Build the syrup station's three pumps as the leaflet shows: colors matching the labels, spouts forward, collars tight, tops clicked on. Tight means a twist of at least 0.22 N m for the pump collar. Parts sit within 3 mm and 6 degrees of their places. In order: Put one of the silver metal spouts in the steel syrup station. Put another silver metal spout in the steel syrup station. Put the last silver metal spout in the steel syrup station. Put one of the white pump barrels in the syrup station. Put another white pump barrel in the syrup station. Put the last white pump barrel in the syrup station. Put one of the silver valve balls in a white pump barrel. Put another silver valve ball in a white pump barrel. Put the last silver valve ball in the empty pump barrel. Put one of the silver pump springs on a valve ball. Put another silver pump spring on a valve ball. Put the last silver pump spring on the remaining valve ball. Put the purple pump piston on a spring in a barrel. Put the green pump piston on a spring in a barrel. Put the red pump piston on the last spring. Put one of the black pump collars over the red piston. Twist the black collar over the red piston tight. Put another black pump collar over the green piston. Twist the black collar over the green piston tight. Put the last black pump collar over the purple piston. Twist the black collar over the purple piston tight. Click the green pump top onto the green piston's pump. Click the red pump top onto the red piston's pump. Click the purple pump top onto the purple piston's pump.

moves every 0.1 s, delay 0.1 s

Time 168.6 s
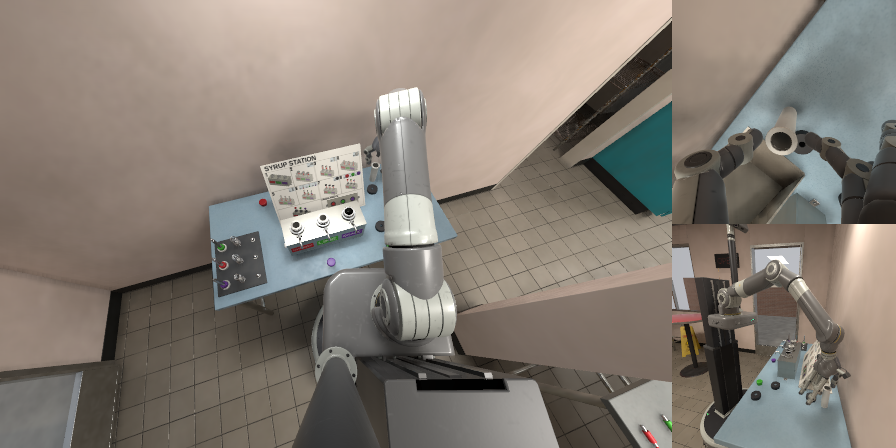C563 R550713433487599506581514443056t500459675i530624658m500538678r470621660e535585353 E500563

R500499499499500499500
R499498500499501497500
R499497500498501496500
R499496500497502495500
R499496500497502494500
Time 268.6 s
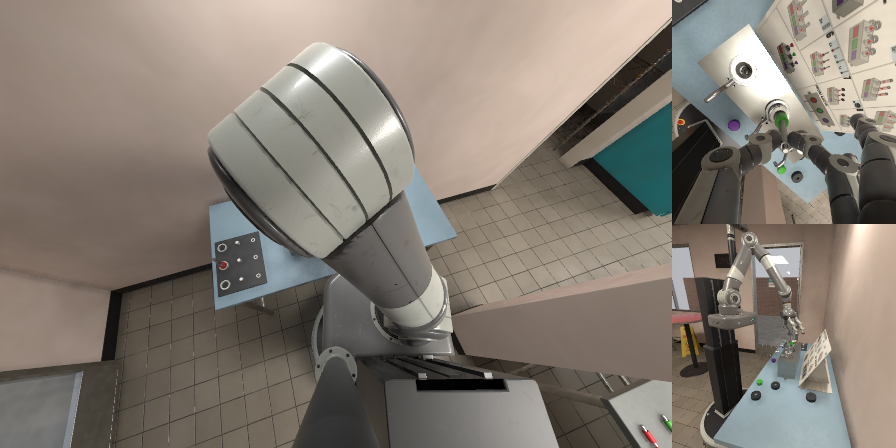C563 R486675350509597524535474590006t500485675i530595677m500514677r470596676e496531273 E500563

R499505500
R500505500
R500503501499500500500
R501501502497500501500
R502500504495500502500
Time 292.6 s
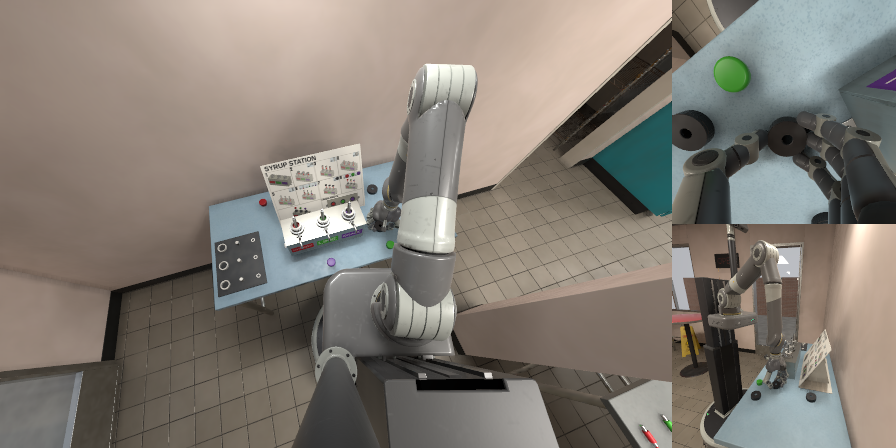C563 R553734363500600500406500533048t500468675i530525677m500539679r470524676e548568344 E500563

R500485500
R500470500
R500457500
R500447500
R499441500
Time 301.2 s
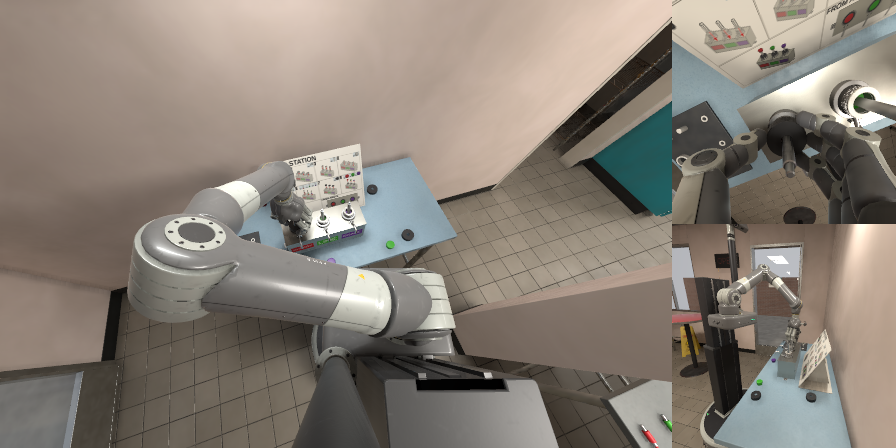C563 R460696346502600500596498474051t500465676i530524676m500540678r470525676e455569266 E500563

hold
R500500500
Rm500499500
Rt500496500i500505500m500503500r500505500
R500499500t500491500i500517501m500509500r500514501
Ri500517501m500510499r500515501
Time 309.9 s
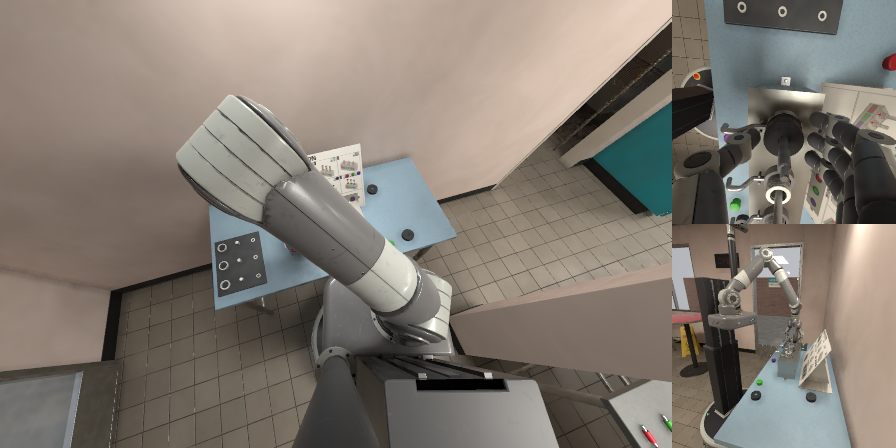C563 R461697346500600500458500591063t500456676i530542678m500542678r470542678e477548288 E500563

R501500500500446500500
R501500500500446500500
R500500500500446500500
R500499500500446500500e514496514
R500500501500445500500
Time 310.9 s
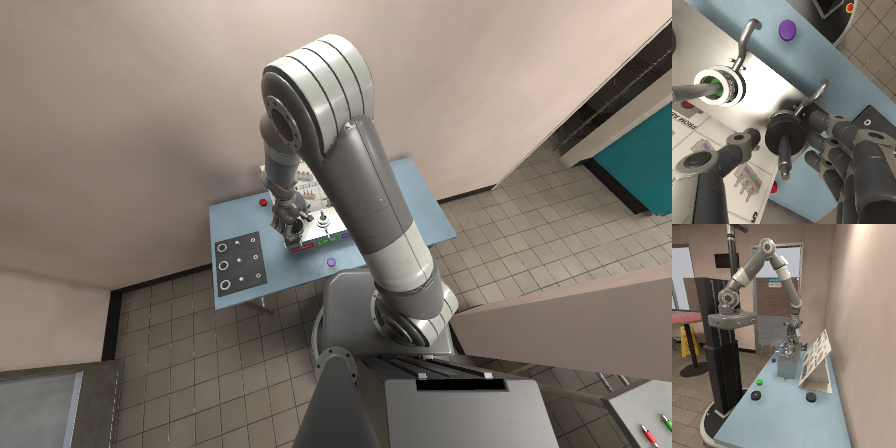C563 R461697346500600500445500416063t500456676i530542678m500542678r470542678e495544306 E500563

R500501500500455500500i500495500m500495500r500495500
R500502500500466500500t500505500r500495500
R500502500500482500500t500505500i500495500m500495500r500495500
Rt500504500i500496500m500495500r500496500
Rt500501500i500499500m500499500r500499500
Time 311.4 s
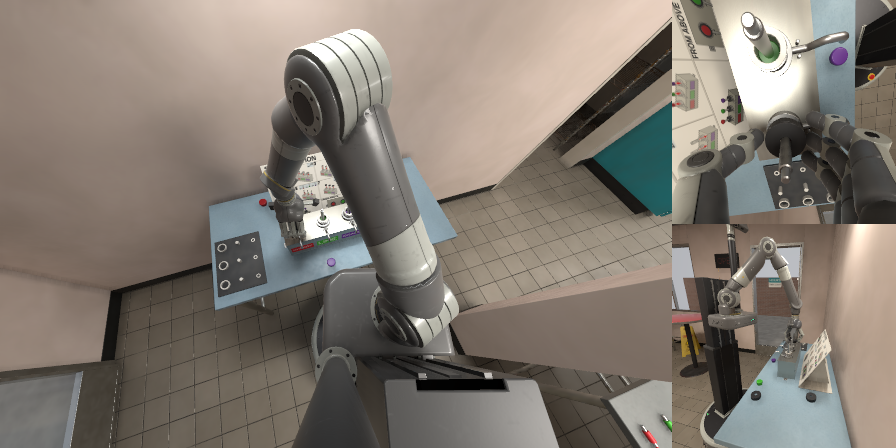C563 R461697346500600500506500400053t500462676i530536678m500538678r470536678e501544312 E500563

R500500500500503500500t500505499i500499500m500498500r500498500
R500500500500514500500t500510498i500497499m500495499r500496499
R500500500500528500500t500512497i500495499m500494499r500495499e491499492
R501500500500542500500t500512498i500493499m500491499r500494499
R501500499500551500500t500509498i500495500
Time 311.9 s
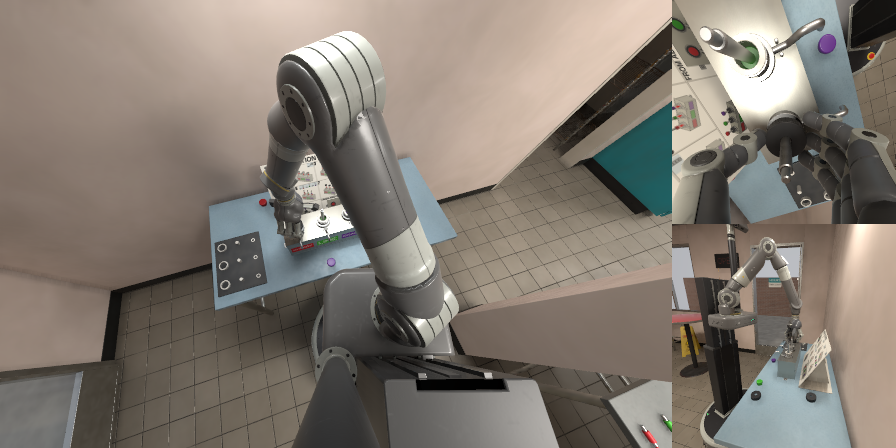C563 R461697346500600500476500403048t500466675i530532677m500538678r470531677e499544310 E500563

R501500498500554500500t500506499i500498500m500492499r500498500e484500485
R500500498500555500500t500504499i500501500m500493499r500501500
R499500498500555500500t500502499i500503500m500494499
R500500499500555500500t500502500i500503501m500495500r500503501e483503483
R500500499500555500500t500502500i500503501m500496500
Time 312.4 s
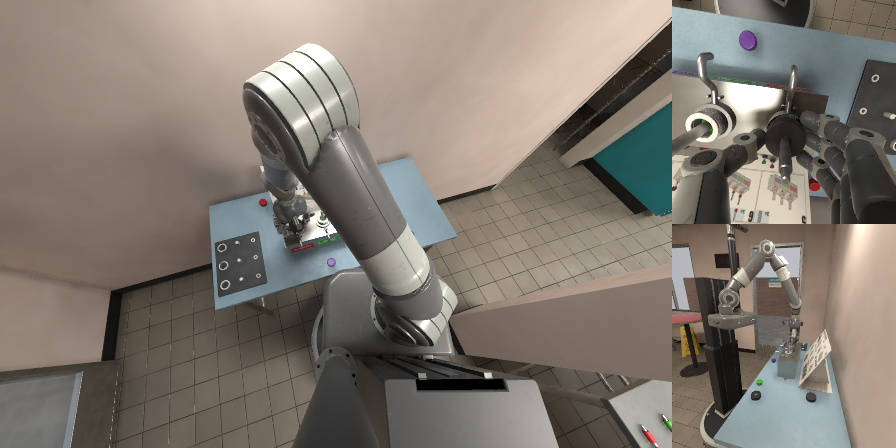C563 R461697346500600500404500474049t500465676i530530677m500537678r470530677e491544303 E500563

R499500499500555500500t500501500
R500501500500555500500m500497499r500502500
R500501500500554500500i500501500e480506482
R499500499500554500500
R499500499500555500500
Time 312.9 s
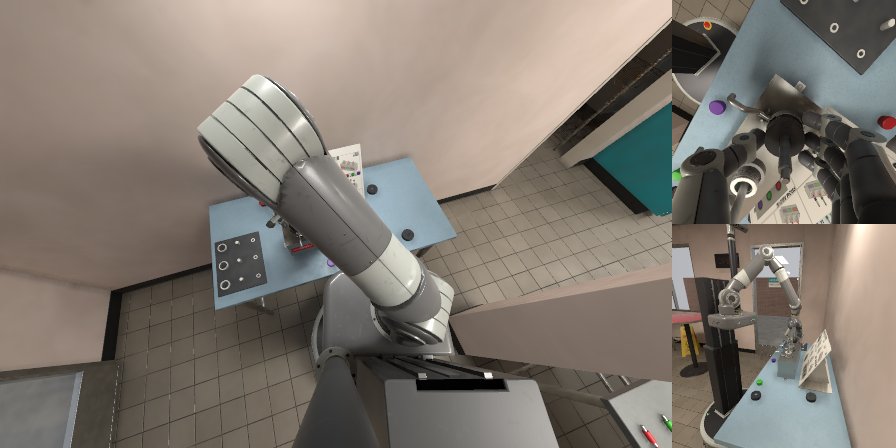C563 R461698346500600500430500572050t500463676i530532678m500537678r470532678e481547294 E500563

R500500500500555500500t500503500
R500500500500554499500t500504499i500499500r500499500
R499501500500554499500t500505499m500496500e479514479
R499501500500555500500
R500500501501555500500
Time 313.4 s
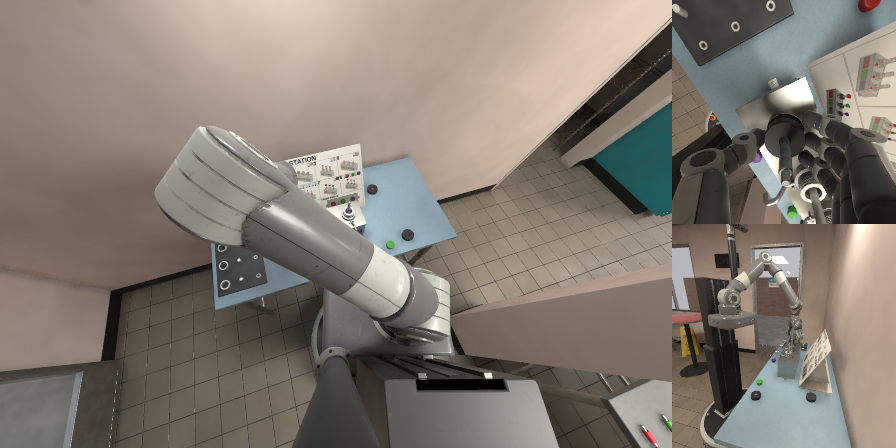C563 R461698346500600500530500596049t500464676i530532678m500537678r470532678e471553283 E500563

R500500501501554500500t500503499m500496499e480518479
R500501501500554500500t500502500i500501500m500497499
R500501501500555500500r500501500
R500500501500555500500e481523481
R501500501500553500500
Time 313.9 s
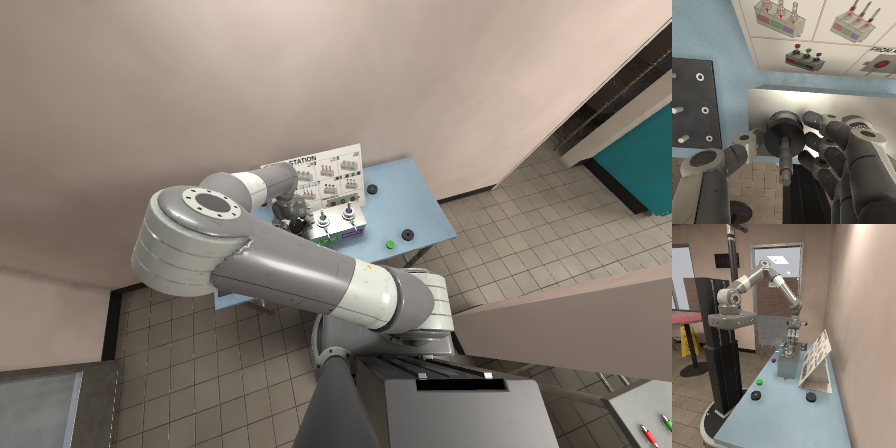C563 R461698346500600500598500520050t500463676i530533678m500537678r470532678e460562272 E500563

R501501501500545500500
R501501500500534500500
R500500500500518500500
R500500500500506500500
hold
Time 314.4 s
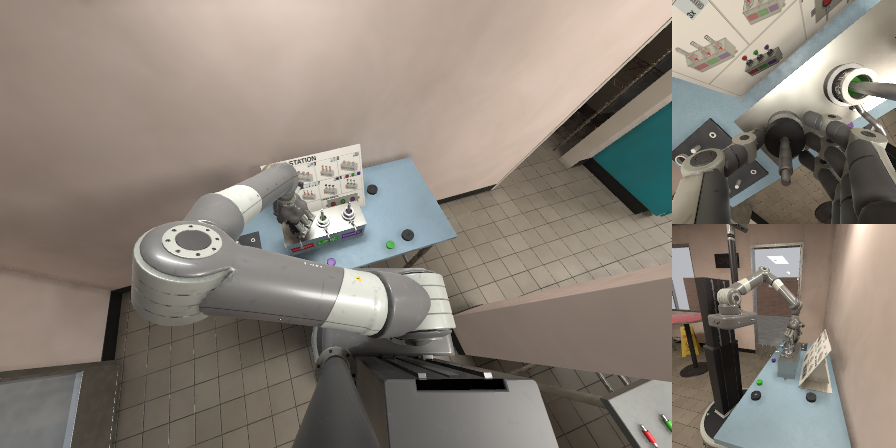C563 R461698346500600500591500458050t500464676i530533678m500537678r470533678e454572266 E500563

hold
R500499500m500498500
Rt500501500m500499500
R501499500t500499500i500501500m500501500r500501500
R501498500500497500500t500497500i500503500m500502500r500503500
R500498500500486500500t500496500i500504500m500504500r500504500
R500499500500472500500t500495500i500505500m500505500r500505500e507489506
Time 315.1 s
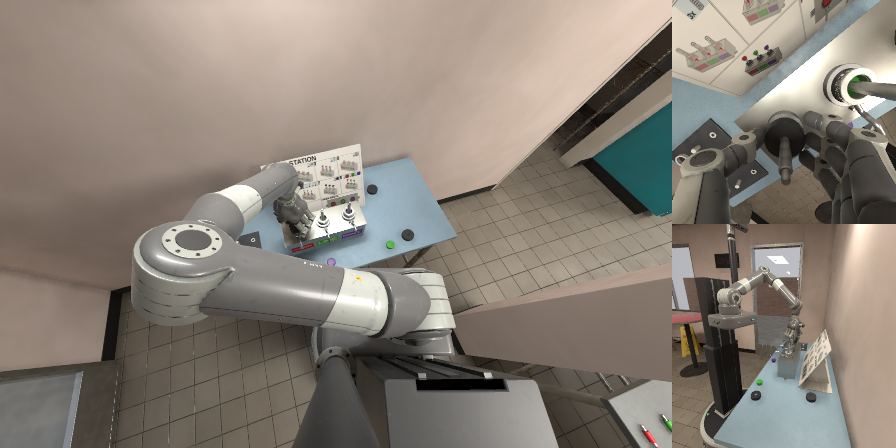C563 R461697346500600500591500460052t500462676i530534678m500538678r470534678e454571266 E500563

R501499500500459500500t500494500i500507500r500507500
R501500499500450500500m500502500
R500499499500446500500
R500499499500445500500e518479518
R500499499500445500500
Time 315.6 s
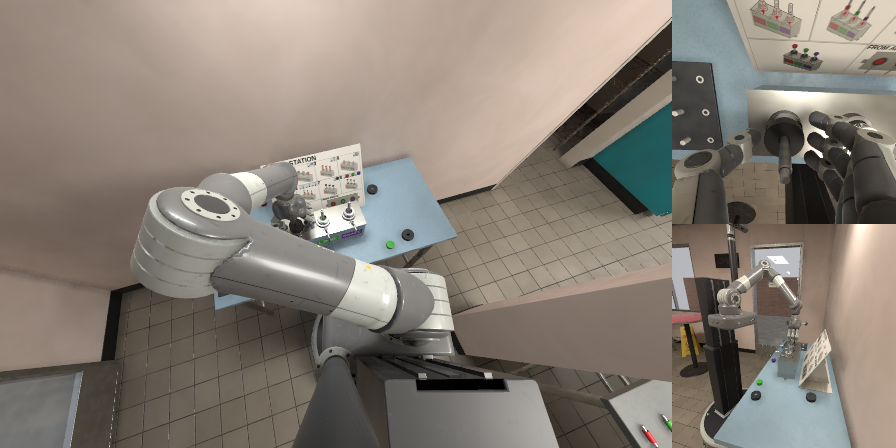C563 R461697346500600500592500538063t500456676i530541678m500542678r470541678e461561273 E500563

R500500499500445500500
R501500500500445500500e518485519
R501499500499446500500
R501499500499446500500
R501500501500446500500
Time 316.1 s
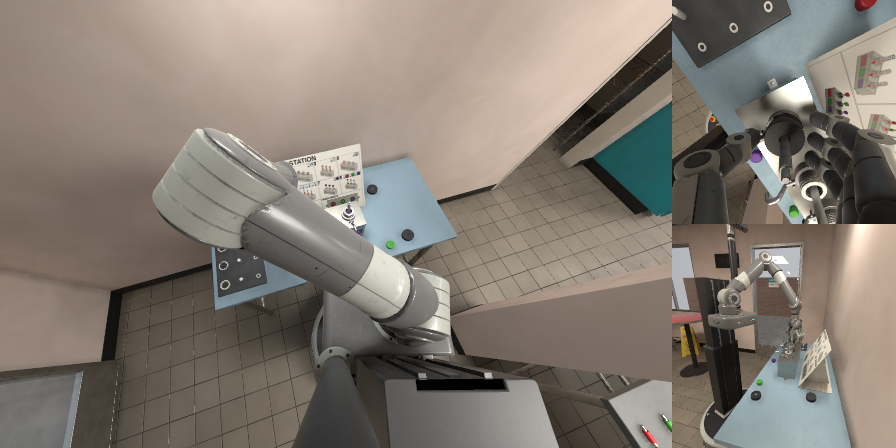C563 R461697346500600500510500599063t500456676i530542678m500542678r470542678e471552284 E500563

R501500500500446500500e517491517
R500499500500445500500
R500500500500445500500
R501500501500446500500e516495516
R501500501499446500500
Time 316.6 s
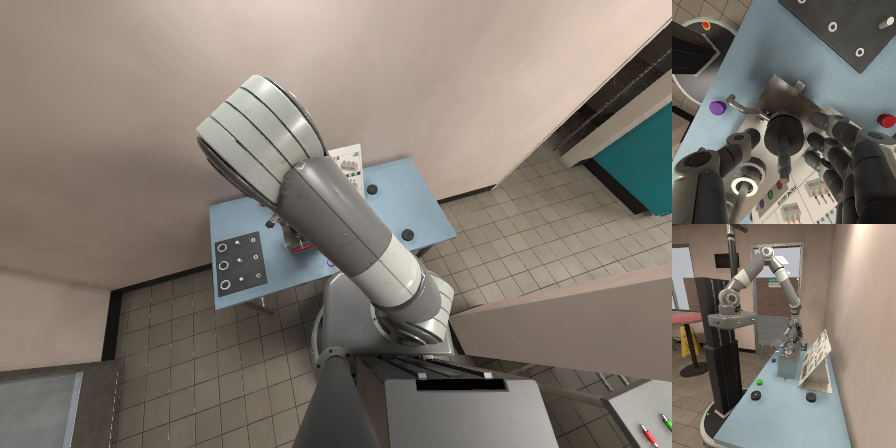C563 R461697346500600500418500557063t500456676i530542678m500542678r470542678e482546294 E500563

R500499500499446500500
R500499501500446500500
R500500500500446500500e514498513
R500500500500445500500
R500500501500445500500
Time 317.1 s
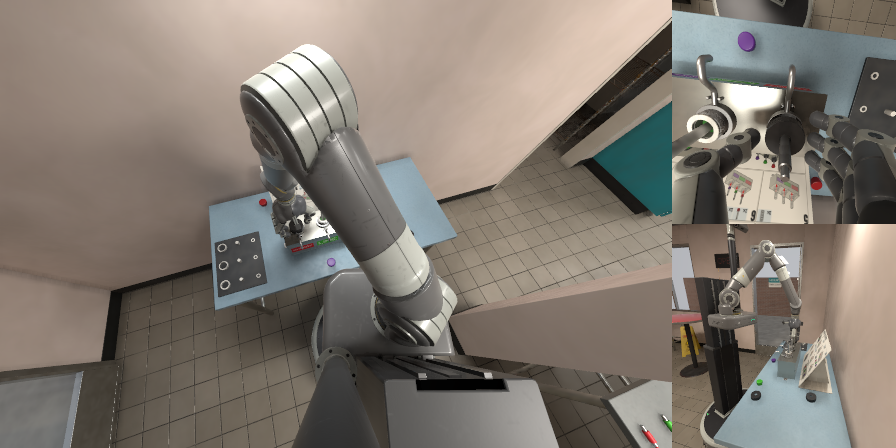C563 R461697346500600500410500456063t500456676i530542678m500542678r470542678e491544303 E500563

R500500501500446500500
R500500500500448500500t500505500i500496500m500495500r500496500e513500513
R500501499500456500500i500495500r500495500
R500503499499466500500t500506500i500495500m500495500
R500502500499481500500t500506500i500495500m500494500r500495500
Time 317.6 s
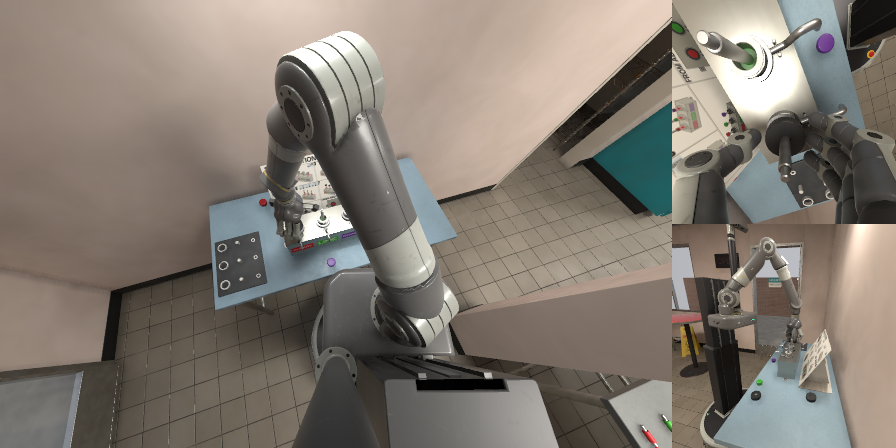C563 R461697346500600501489501401058t500458676i530539678m500540678r470539678e499544310 E500563

Rt500506500i500495500m500494500r500495500
Rt500506499i500495500m500499499r500495500
Rt500501499i500495500m500500499r500495500
Ri500495500r500495500
R500500500i500495500r500495500
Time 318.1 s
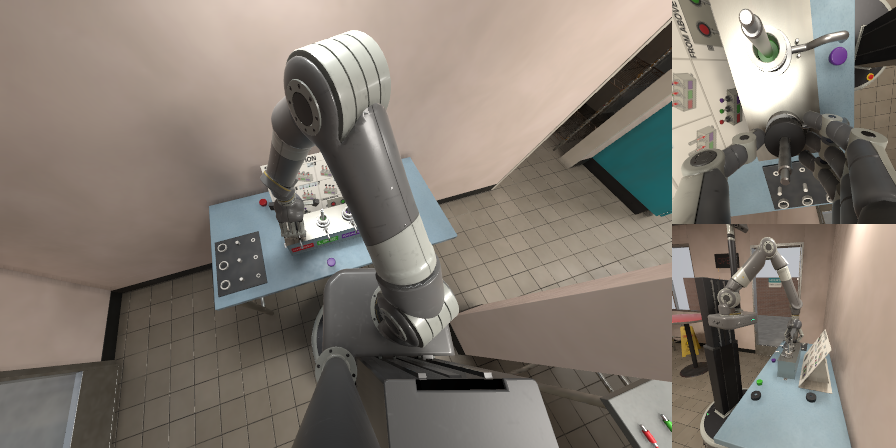C563 R461698346500600500506500400051t500464676i530532678m500538678r470532678e500545312 E500563

Ri500495500r500495500
Ri500495500r500495500
Ri500495500r500495500
Ri500495500r500495500
Ri500495500r500495500
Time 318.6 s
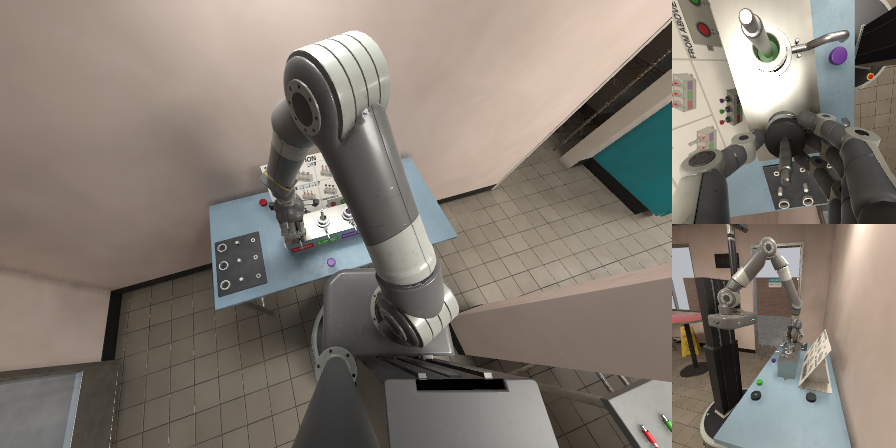C563 R461698346500600500506500400052t500463676i530525678m500538678r470525678e500545312 E500563

Ri500495500r500495500
R500500500500502500500i500495500r500495500
R500500500500514500500i500494500r500501500
R501500500501528500500i500494500r500501500e491499490
R501500500501542500500t500500501i500494499
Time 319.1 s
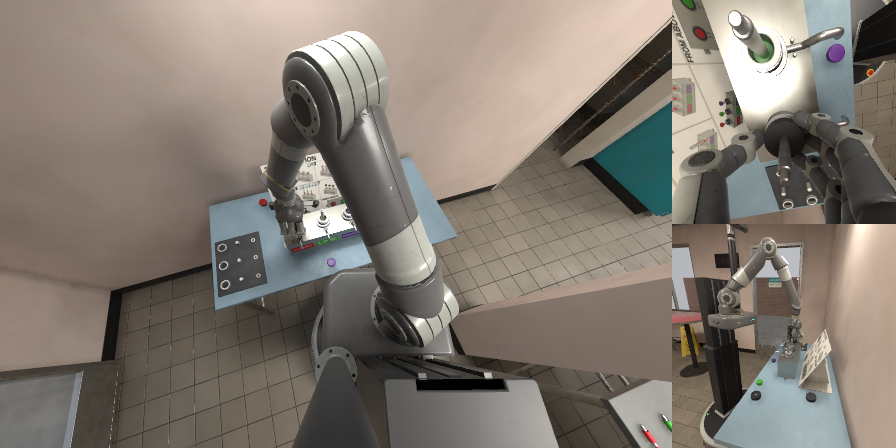C563 R461698346500600499497499400052t500463676i530520679m500538678r470521678e499545312 E500563

R500500500500552500500i500493499
R500500501500556500500i500493499e483501485
R500500501500556500500t500501499
R499500501500555500500t500501499i500493499
R500500502500556500500i500493499e482503484
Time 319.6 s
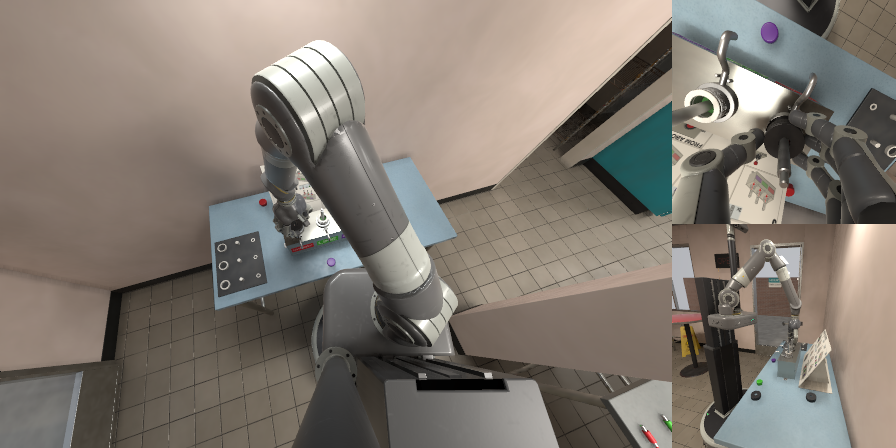C563 R461698346500600500416500446052t500462677i530514679m500538678r470523679e492545304 E500563

R500500502501556500500
R500500502501555500500t500503500i500497499m500499500r500497499
R501500502500556500500t500510498i500496498m500496500r500493498
R502500502500556500500t500516496i500494497m500492499r500490497
R502500502500556499500t500516496i500492496e479509480
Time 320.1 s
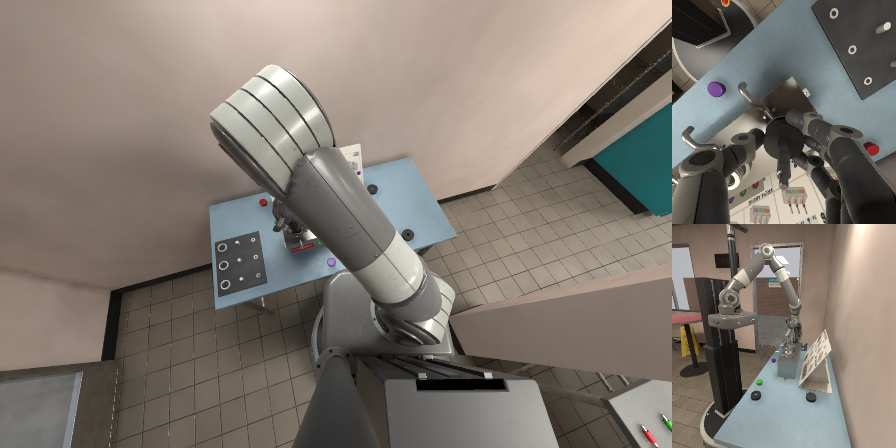C563 R461698345500600499413500549051t500463676i530511679m500537678r470523678e483546295 E500563

R502500502500556499500t500517496i500490496m500492499r500489497
R502500501500556499500t500516496
R502500501500556500500r500490497
R503500500500556500500e479514479
R503500500500556499500
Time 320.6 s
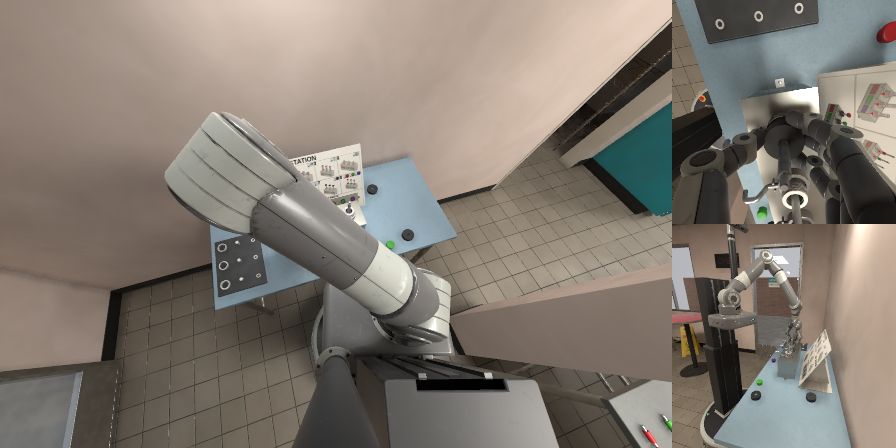C563 R460698346499600500503500600048t500464676i530511678m500535678r470521678e472552285 E500563

R502500499500556499500
R502500499500556500500
R502500499499555500500
R501500498499554500500e481522480
R501500498500548500500
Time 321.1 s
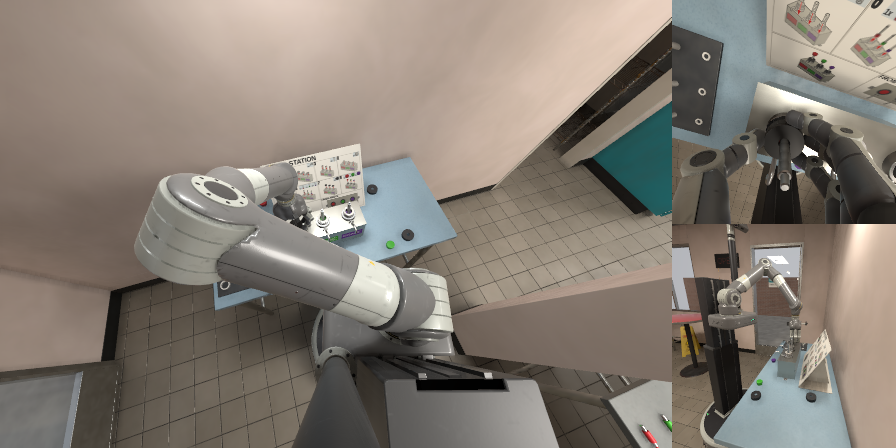C563 R461698346500600500590500544048t500464676i530511678m500536678r470521678e461561274 E500563

R500500498500540500500
R500500498500535500500
R500499498500532500500i500496498m500492498r500487496
R500499497500530500500i500500499m500490498r500485496
R500499497500530501500i500504501r500485495
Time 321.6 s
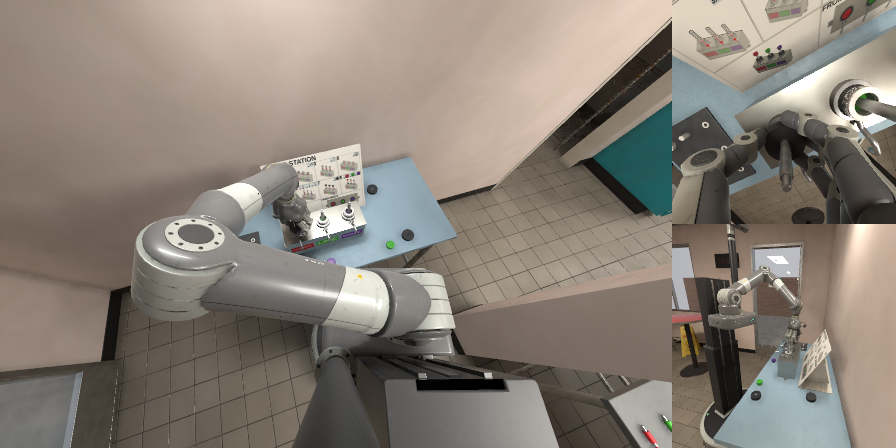C563 R461698347501600500595500470048t500466676i530503676m500537678r470524679e454571266 E500563

R500499497499530501500
R500500497499527500500i500508503m500488497r500483494e492515490
R499500496500517500500i500510505r500482494
hold
hold
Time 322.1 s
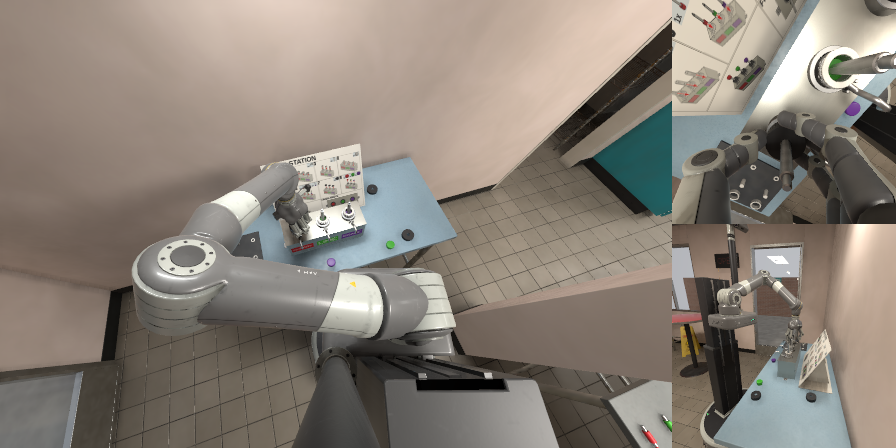C563 R461698347500600500572500431047t500466675i530500674m500537678r470525679e451577263 E500563

Rt500510497i500508503m500491498r500487496
R498499497t500504499i500502501m500497499r500495499
Rt500499500i500501500m500501500r500501500
Rt500498500i500502500m500502500r500502500
Rt500497500i500504500m500503500r500503499
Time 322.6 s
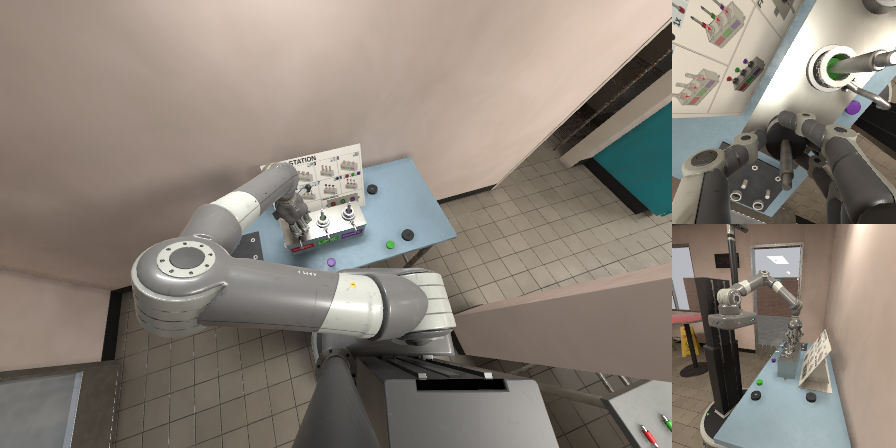C563 R461698347500600500572500430049t500466675i530501675m500539678r470526680e450577262 E500563

Rt500496500i500506500m500504500r500503499
R499500496t500488500i500526502m500512500r500513499
Ri500538503r500517499
Rt500493500i500541503m500506500r500514499
Rt500499500i500535501m500498499r500505499
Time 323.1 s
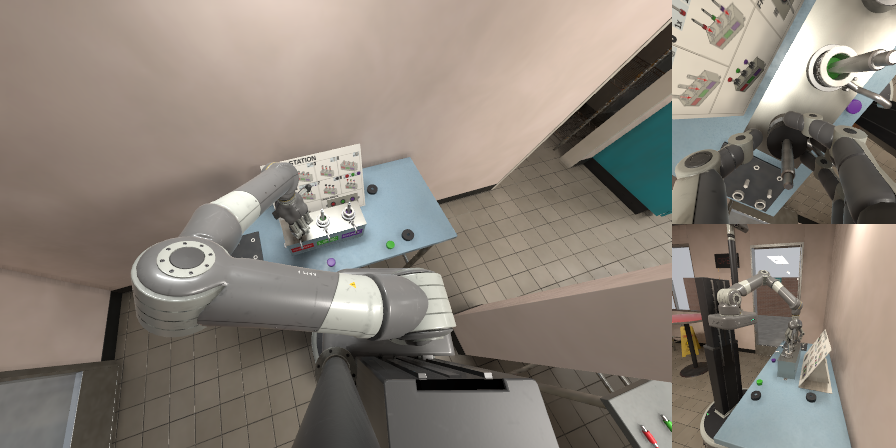C563 R461698347500600500571500429068t500457676i530516675m500548678r470538679e450577262 E500563

Ri500516501m500494500
R501500500i500502501m500493500r500498500
Ri500496501
Ri500495501m500497500
Rm500498500
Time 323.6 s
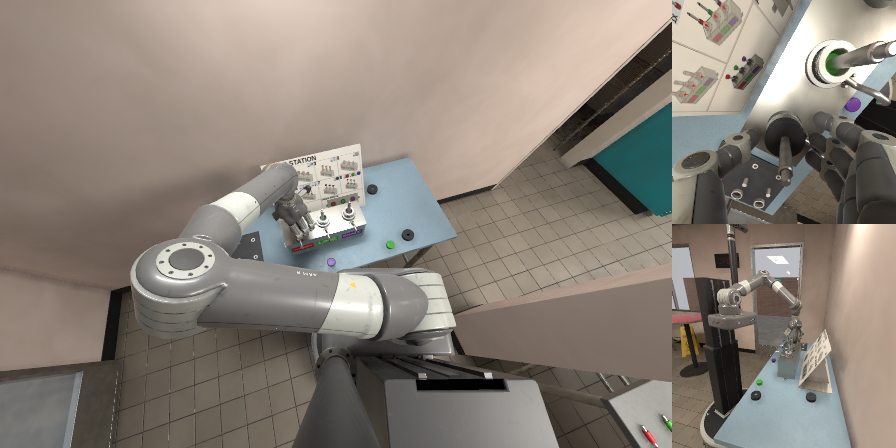C563 R461698346500600500571500430065t500455676i530545678m500544678r470542678e451577262 E500563

hold
R500497500i500499500
R500491500
R501485500
R501479500
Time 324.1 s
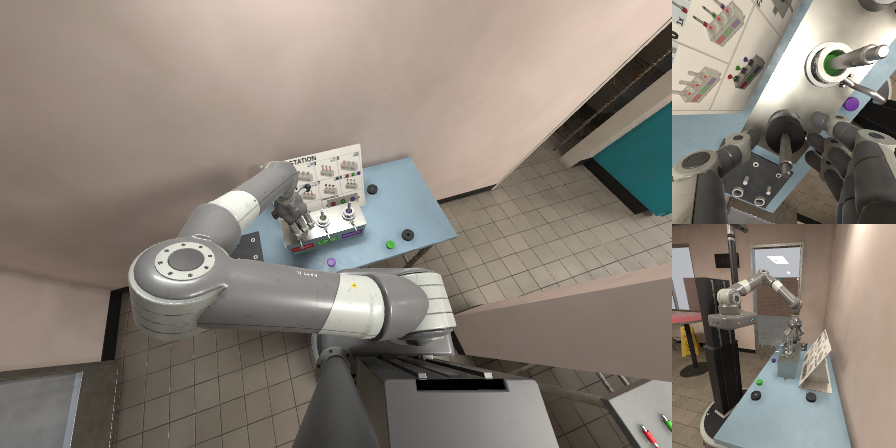C563 R461695346500600500571500430063t500456676i530542678m500542678r470542678e451576262 E500563

R500474500
R500473500
R500474500
R500474500
R503476500500499500500
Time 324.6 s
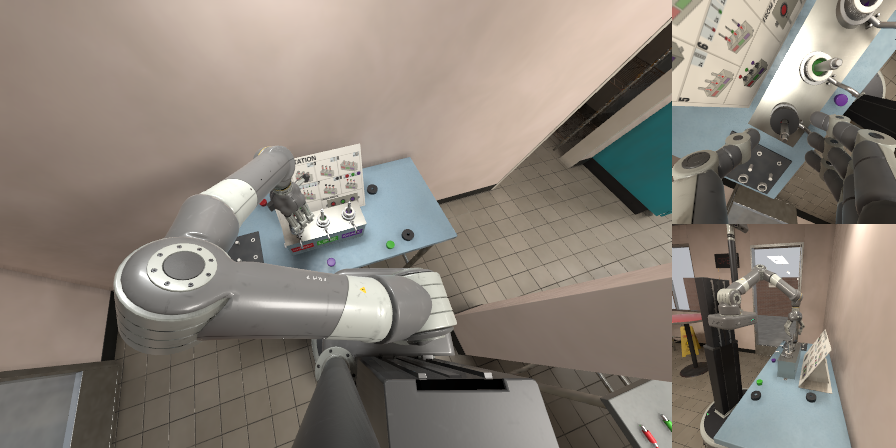C563 R461681346500600500571500430063t500456676i530542678m500542678r470542678e456568258 E500563

R510480499500496500500
R520486497499492499500t500498500i500502500m500502500r500502500
R533496494499486500500
R543506493500481500500
R547512492500478500500
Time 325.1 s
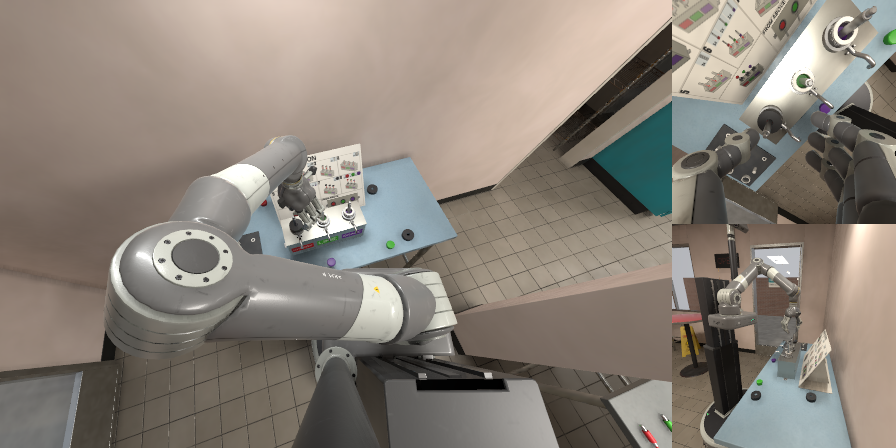C563 R472674344500600500582500443065t500455676i530544678m500543678r470543678e463557258 E500563

R547515492500475500500m500501500r500501500
R546516492500474499500
R544516492500473499500
R543516493500472499500e521485528
R542516495500471500500e522487531
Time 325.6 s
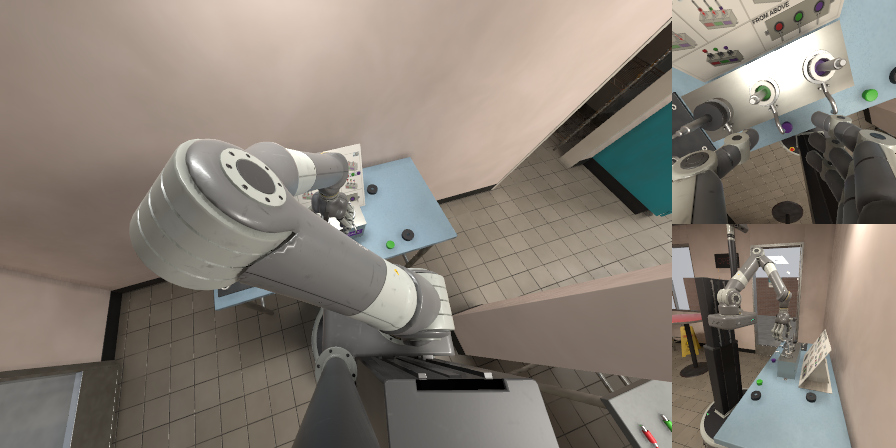C563 R497683340500600500599500489067t500454676i530544678m500544678r470544678e475545271 E500563

R541516496500470500500e525488535
R540515497500471499500
R538514499501473499500
R535514500500473500500
R534514501500474500500
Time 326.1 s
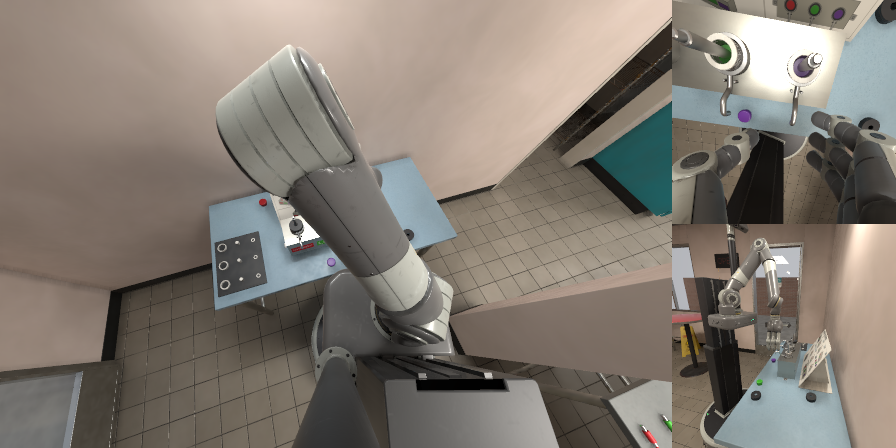C563 R520692338500600500590500543067t500454676i530544678m500544678r470544678e490540291 E500563

R534514502500475500500
R533513502500475500500
R533513504500475499500
R533514505501475499500e529506530
R533514506500474500500
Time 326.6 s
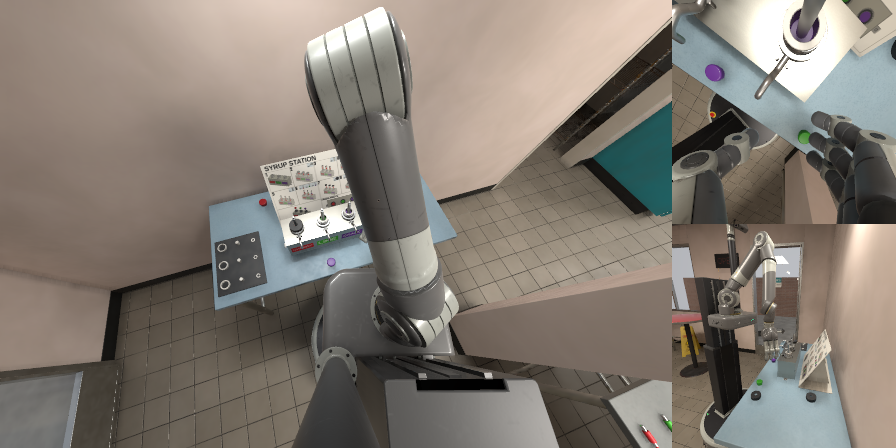C563 R538700340500600500558500581067t500454676i530544678m500544678r470544678e506540310 E500563

R533514507500475500500
R530513507500478500500
R525510506500482500500
R515505504501485500500
R507502502501488500500
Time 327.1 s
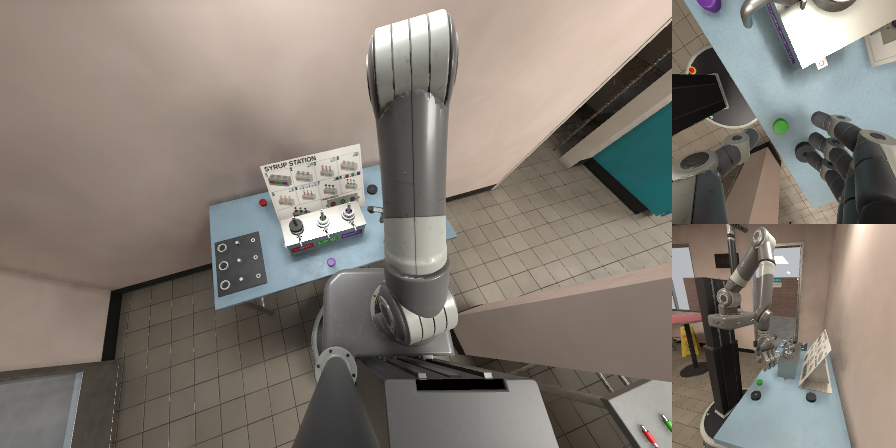C563 R554707343500600499520501598067t500454676i530544678m500544678r470544678e524545323 E500563

R512505503500487500500
R522511507500484500500
R533516511500480500500
R540520512500476500500e540518519
R540523512500477500500e542521518
